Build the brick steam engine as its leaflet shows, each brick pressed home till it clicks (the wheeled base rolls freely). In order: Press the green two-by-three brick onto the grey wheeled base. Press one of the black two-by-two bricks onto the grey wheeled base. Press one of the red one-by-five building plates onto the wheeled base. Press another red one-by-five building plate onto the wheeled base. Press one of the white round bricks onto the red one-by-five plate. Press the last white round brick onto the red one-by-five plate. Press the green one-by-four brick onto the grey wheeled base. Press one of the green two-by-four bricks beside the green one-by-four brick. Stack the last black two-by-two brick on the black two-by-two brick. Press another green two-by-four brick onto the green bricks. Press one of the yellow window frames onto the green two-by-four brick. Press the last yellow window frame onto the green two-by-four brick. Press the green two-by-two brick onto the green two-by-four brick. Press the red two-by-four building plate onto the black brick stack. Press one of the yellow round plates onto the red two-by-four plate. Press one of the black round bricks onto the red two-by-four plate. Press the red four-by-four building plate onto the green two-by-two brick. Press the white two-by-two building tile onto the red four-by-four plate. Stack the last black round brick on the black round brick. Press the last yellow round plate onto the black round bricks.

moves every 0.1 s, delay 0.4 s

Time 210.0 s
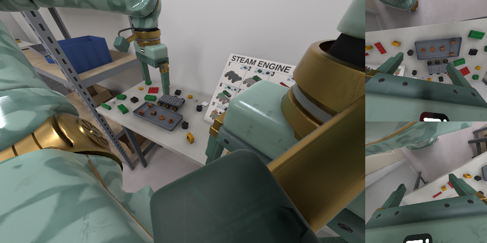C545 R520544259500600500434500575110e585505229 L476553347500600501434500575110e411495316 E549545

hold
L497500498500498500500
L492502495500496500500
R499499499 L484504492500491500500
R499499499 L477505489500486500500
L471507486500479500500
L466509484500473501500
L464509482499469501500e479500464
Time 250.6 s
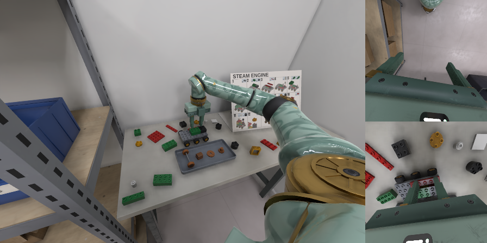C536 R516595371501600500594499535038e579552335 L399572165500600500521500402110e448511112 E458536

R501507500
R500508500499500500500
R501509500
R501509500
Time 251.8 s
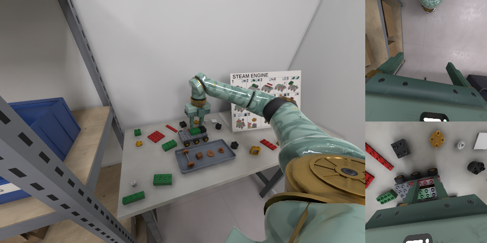C536 R516596371499600500594500534038e579552336 L399572165500600500521500402110e448511113 E458536

R482488505500514500540
R473493507500522500517
R466499509500529500500
R463503509500534500500e462500510
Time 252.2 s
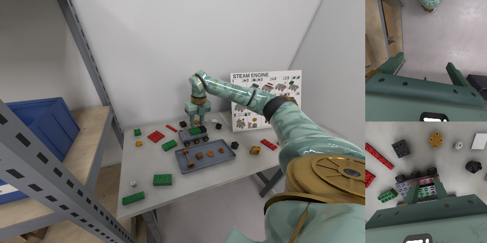C536 R516593371500600500594500534049e579551335 L399572165500600500521500402110e448511112 E458536

R463506509501536500500e464497508
R464508510501535500500e463498506
R465510510501533500500e463502503
R470512508501528500500e468503501
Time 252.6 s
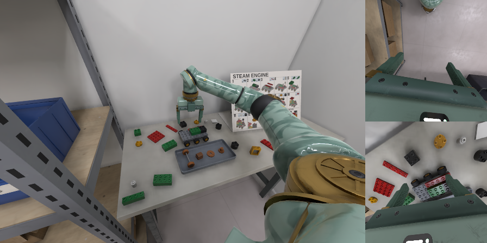C536 R506591373500600499600500503094e567552339 L399572165500600500521500402110e448511112 E458536

R477513505501521500500e476503500
R486512504501513500500
R493509502501507501500
R498505501501504501500
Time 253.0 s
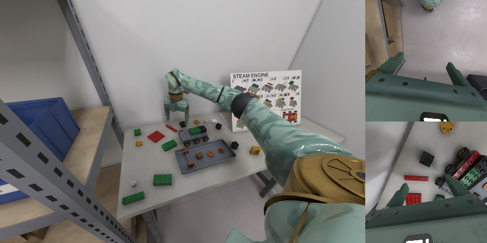C536 R490594378500600499589499454094e551551341 L399572165500600500521500402110e448511112 E458536

R500502500
R500500500500500500500
hold
hold
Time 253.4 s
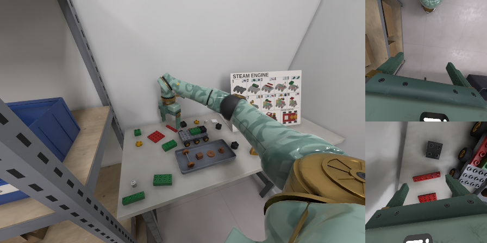C536 R483599379500600500576499435094e544553341 L399572165500600500521500402110e448511112 E458536

R501505498
R501510497
R501512498
R501512498
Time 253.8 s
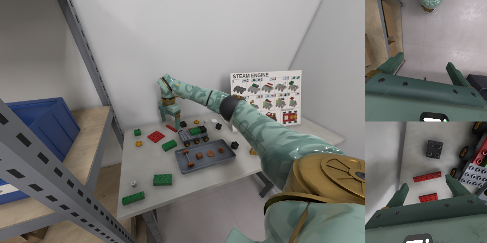C536 R483599379500600500575500434094e544553341 L399572165500600500521500402110e448511112 E458536

R501510498
R501506499
hold
R500500500
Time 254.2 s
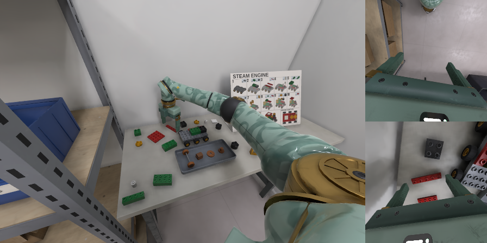C536 R483603379500600500575500434094e545555341 L399572165500600500521500402110e448511112 E458536

R500500500500499500460
R500500500500499500460
R500500500500500500460
R500499499500500500490
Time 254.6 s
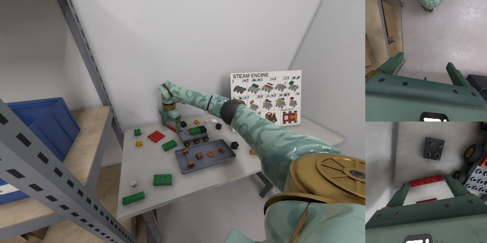C536 R483606378500600500575500434094e545557341 L399572165500600500521500402110e448511112 E458536

R500499499500500500490
R501500500500500500490
R501500500
hold
hold
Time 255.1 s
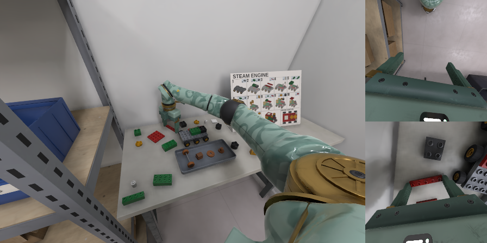C536 R483606378500600500575500434079e545557341 L399572165500600500521500402110e448511112 E458536

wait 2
R500495500
R501489500500499500500
R503481498500495500500
R508475495500490500500
R517473489500483500500
R527474485499477500500
R534478481499472500500
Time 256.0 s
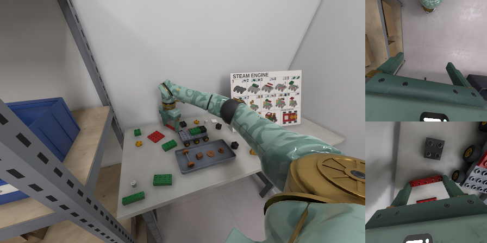C536 R483604378500600500576500435079e545556341 L399572165500600500521500402110e448511112 E458536

R537483478499470500500
R539488477499469499500
R539491477499470499500
R540494476499471500500
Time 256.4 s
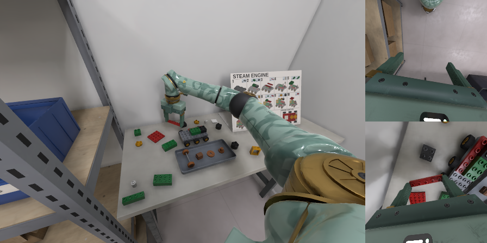C536 R490593374500600501589500455079e554550342 L399572165500600500521500402110e448511112 E458536

R539497477499473500500
R534503480498478499500
R525509484498484499500
R514512491499491500500
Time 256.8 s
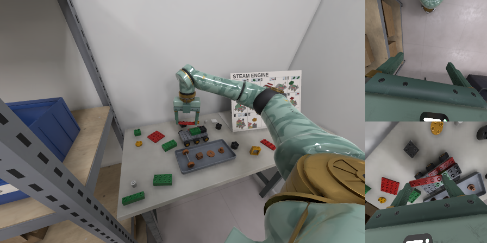C536 R506588365500600501600500498079e572546338 L399572165500600500521500402110e448511112 E458536

R505511497
R501507499500499500500
R500502500
hold
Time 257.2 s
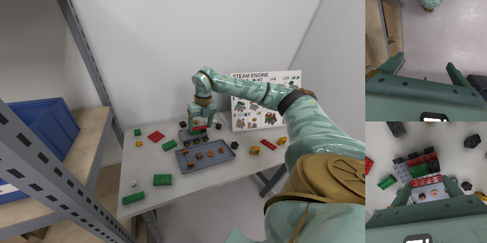C536 R520589357500600500595500530079e587544332 L399572165500600500521500402110e448511112 E458536

hold
R499504501
R498509502
R498510502
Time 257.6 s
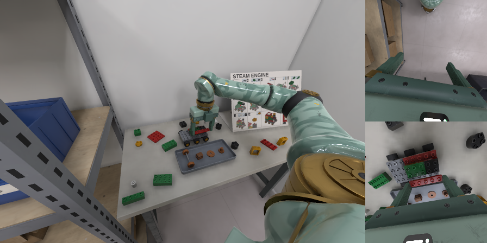C536 R521592356500600500594500534079e589545331 L399572165500600500521500402110e448511112 E458536

R499508502
R499506501
R499505500
R500503500
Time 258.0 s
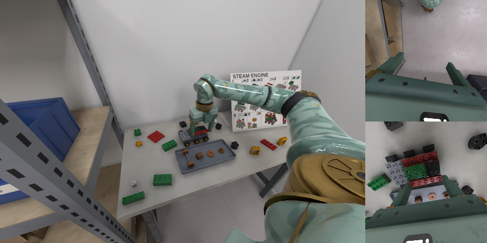C536 R521595357500600500594500533079e588546331 L399572165500600500521500402110e448511112 E458536

R500502500
R500504500
R500506500
R500508500
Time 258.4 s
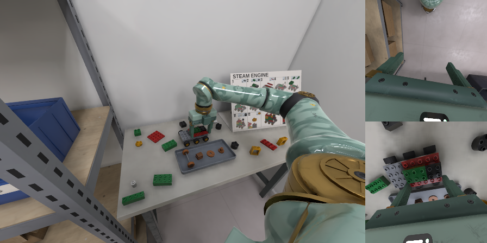C536 R520597357500600500594500533079e588546331 L399572165500600500521500402110e448511112 E458536

R501509500
R502509500
hold
hold
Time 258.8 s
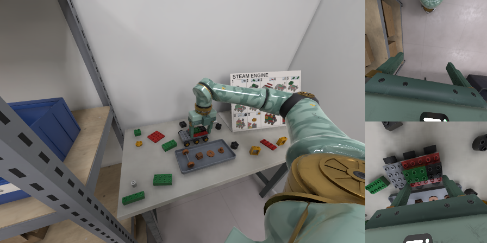C536 R520598358500600500594500534079e588547331 L399572165500600500521500402110e448511112 E458536

hold
R502504500
R502500500500500498510
R501500500500500498509
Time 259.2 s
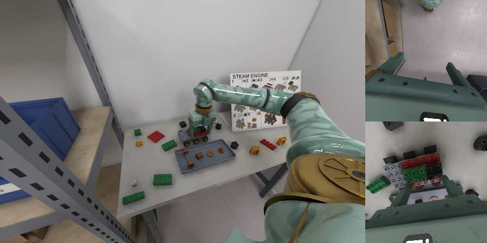C536 R520598358498600500594501533079e588547331 L399572165500600500521500402110e448511113 E458536

hold
hold
R501499500
R501494500
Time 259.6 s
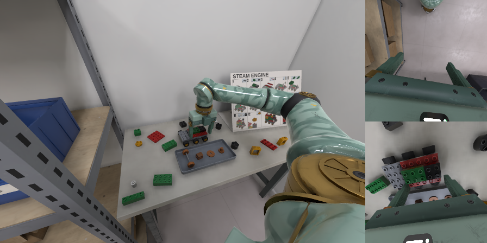C536 R520598357499600500594501533089e588547331 L399572165500600500521500402110e448511112 E458536

R500490500
R500491499
R500496500
hold
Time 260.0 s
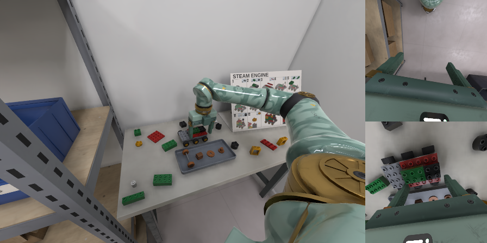C536 R520597357500600500594500533088e588547331 L399572165500600500521500402110e448511112 E458536

hold
R500499499500500500460
R500499499500500500460
R500500500500500500460
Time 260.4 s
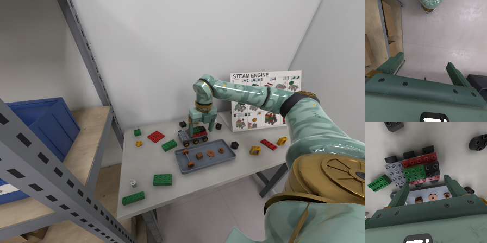C536 R520595357500600500594500533088e588546331 L399572165500600500521500402110e448511112 E458536

R501500500500500500483
hold
hold
R500500500
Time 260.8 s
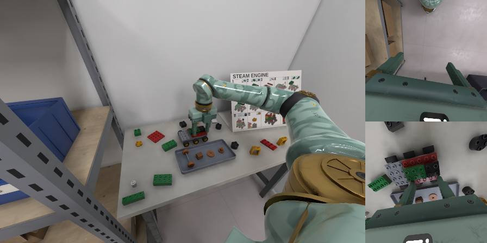C536 R520594357500600500594500533047e588546331 L399572165500600500521500402110e448511112 E458536

R500502500
R500505500
R500505499
R500505499
R501507500
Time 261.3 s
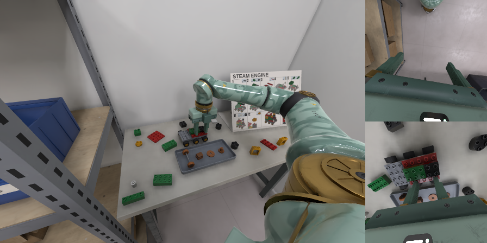C536 R520595357500600500594500533038e588546331 L399572165500600500521500402110e448511112 E458536

R501508500
hold
hold
hold
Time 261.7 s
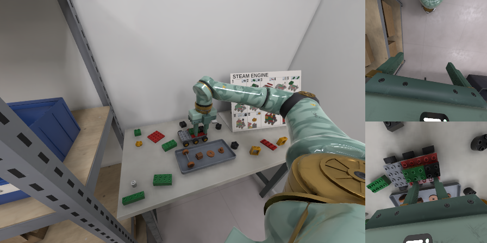C536 R520596357500600500594500533038e588546331 L399572165500600500521500402110e448511112 E458536

hold
R501502500
R501498500
R501493500
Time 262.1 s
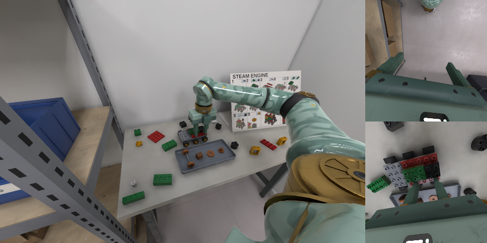C536 R520596358499600501594500533038e588547331 L399572165500600500521500402110e448511112 E458536

R500487500500501500492
R496480501500505500500
R491473504500509500500
R479470509500514499500
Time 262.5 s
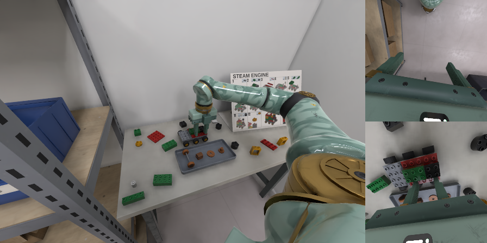C536 R520595357500600500594500533038e588546331 L399572165500600500521500402110e448511112 E458536

R466471514499519499500
R456479518499522500500
R451487520499523500500
R448494520500522500500
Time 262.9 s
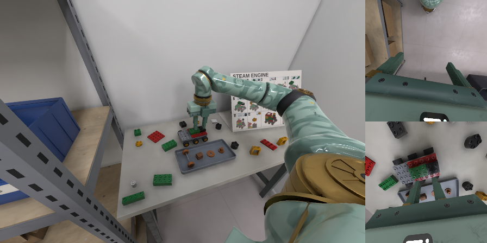C536 R519588358500600500596500527030e585545332 L399572165500600500521500402110e448511112 E458536

R446498517500522500500
R444500507500521500500e444496504
R445500493500520501500e452495500
R452500475500518501500
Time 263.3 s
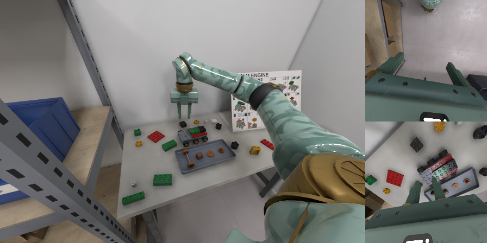C536 R499578366500600497600500492030e566543340 L399572165500600500521500402110e448511112 E458536

R461501458500517501500
R472501447500514501500e488507498
R481500441499512501500
R487500438499510501500
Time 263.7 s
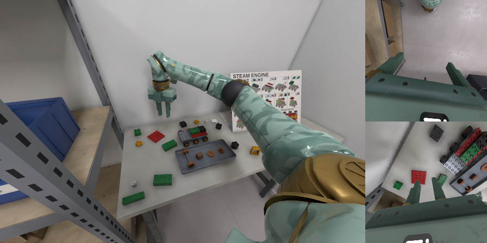C536 R475577366499600496593499462030e543540342 L400572165500600500521500402110e448511112 E458536

R490502436498509502500e491511499
R492505436498507502500e489511498
R493510437498505501500
R493520441498503500500
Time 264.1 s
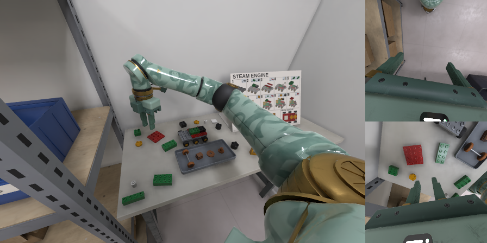C536 R465578347498600496584500446030e535543341 L399572165500600500521500402110e448511112 E458536

R493529447498502500500
R496534463498501501500
R498533478
R500525489
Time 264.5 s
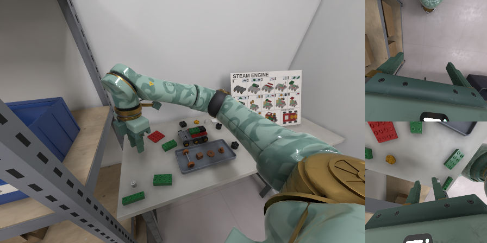C536 R460581317495600495577501436030e530548340 L399572165500600500521500402110e448511112 E458536

R500516495
R501508499
hold
R501500500
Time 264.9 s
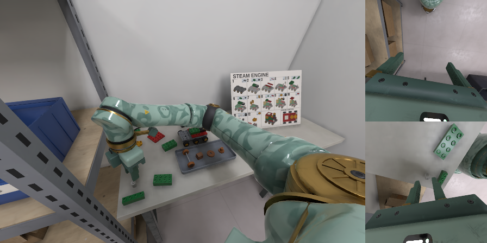C536 R458595303495600493576500435030e524560336 L399572165500600500521500402110e448511112 E458536

hold
R500500499
R500502499501500499500
R499504499502500498500
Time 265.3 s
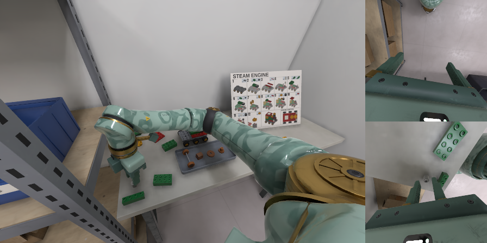C536 R458598303494600493576500435030e525563336 L399572165500600500521500402110e448511112 E458536

R499505499502500498500
R500505500503500498500
R500505500
R500505500502500499500e498496500
R500505500e498495500
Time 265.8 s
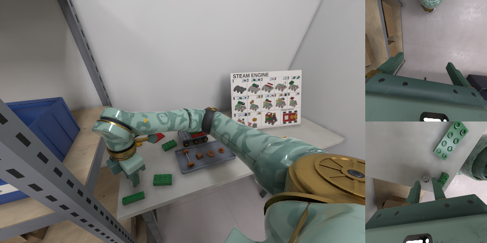C536 R458599302496600495576499435030e524562336 L400572165500600500521500402110e448511112 E458536

R500504500501500499500e499497500
R501506500501500499500e499500499
R501506500501500499500
R501505500
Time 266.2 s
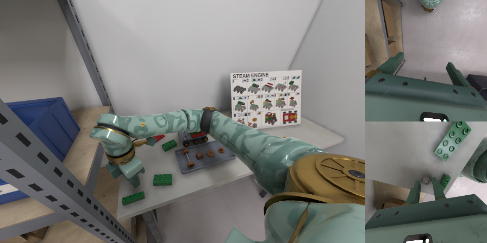C536 R458601303498600498576500435030e522562335 L399572165500600500521500402110e448511112 E458536

R500504500
R500503500
hold
hold
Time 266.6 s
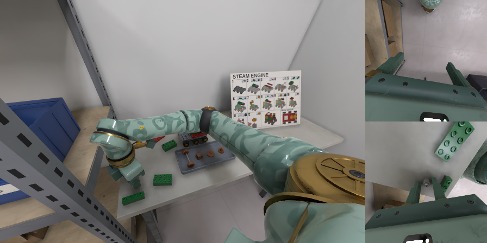C536 R458604303500600499576500435030e522562335 L399572165500600500521500402110e448511112 E458536

R500500500501500500470
hold
R501499499500500500500
R501499499
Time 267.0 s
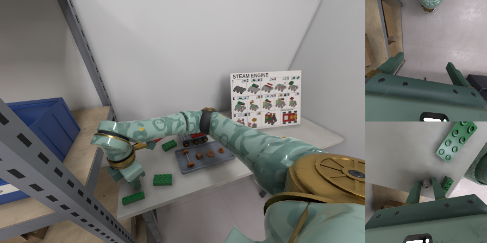C536 R458605303500600499576500435030e522562335 L399572165500600500521500402110e448511112 E458536

hold
hold
R500495500
R501490501
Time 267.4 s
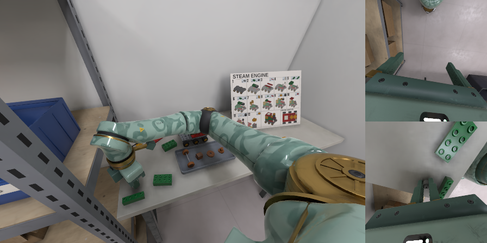C536 R458605303500600500576500435014e522562335 L399572165500600500521500402110e448511112 E458536

R507484507500497500500
R514481515500494500500
R524482526500491500500
R533485535500487499500
R538488540500485499500
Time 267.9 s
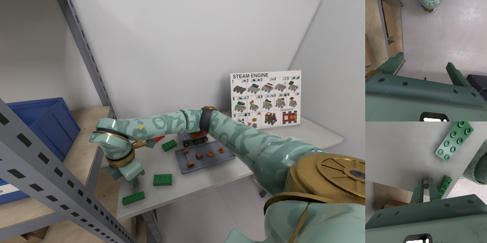C536 R458603303500600500576500435014e522561335 L399572165500600500521500402110e448511112 E458536

R539490542500483500500
R539491542500481500500
R538491541500481499500
R539491541500480499500
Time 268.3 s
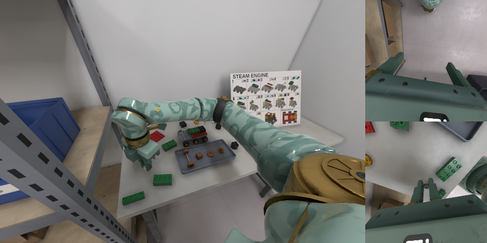C536 R469596315500600500586500448014e534555340 L399572165500600500521500402110e448511112 E458536

R538491541500480500500
R538491541500480500500
R538492541501480500500
R538492541501481500500
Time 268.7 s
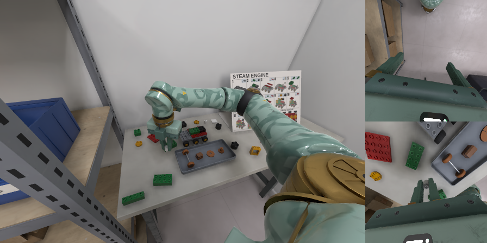C536 R486592333500600500597500474014e555548342 L399572165500600500521500402110e448511112 E458536

R538491541501482499500
R539492542500483499500
R538495541500484500500
R531502534501488500500
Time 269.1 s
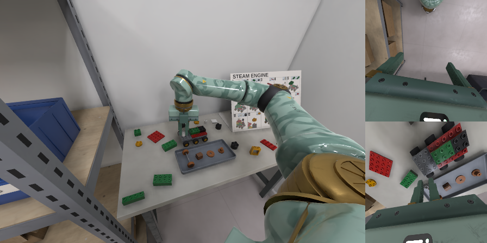C536 R502588351499600500600501504014e572543338 L399572165500600500521500402110e448511112 E458536

R524509526501491499500
R513512513
R504511504501498500500
R500507500
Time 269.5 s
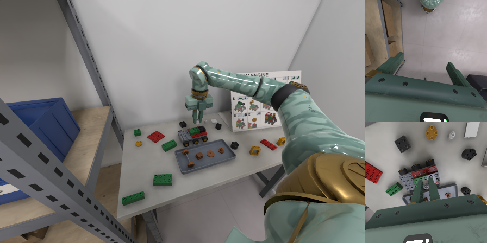C536 R517586367500600499597501525014e581541335 L399572165500600500521500402110e448511112 E458536

hold
hold
hold
R498503498
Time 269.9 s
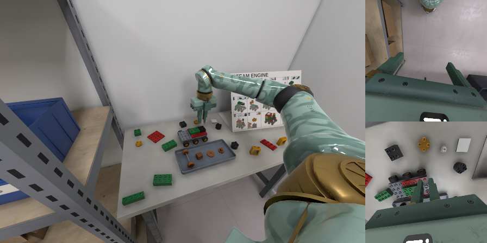C536 R523591374500600500594500533014e583542334 L399572165500600500521500402110e448511112 E458536

R497507497
R498508497
R500506498
R500504498
R500504499
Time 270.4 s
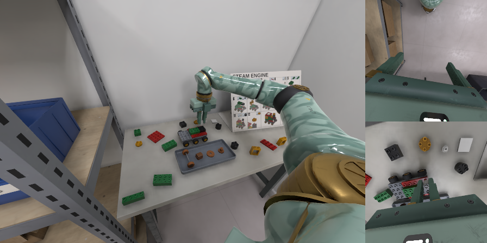C536 R522592373500600500594500533014e583542334 L399572165500600500521500402110e448511112 E458536

R500503499
R500503499
R500503499
R500505500
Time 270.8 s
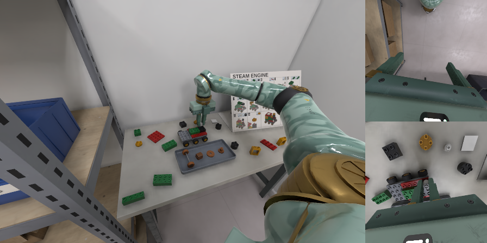C536 R522594373500600500594500533014e583543334 L399572165500600500521500402110e448511112 E458536

hold
hold
hold
hold
